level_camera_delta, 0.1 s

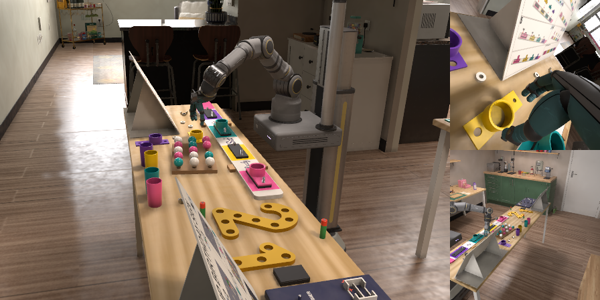R -93 514 1617, 1 100 1, -51 0 86, 56, tips 13 5 105, 17 74 105, 4 73 105. Base. Camera 589, 1 36 93, 100 -2 0

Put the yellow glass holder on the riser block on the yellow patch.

R496505498499500501501t500501500i500500500m500501500 B500500500
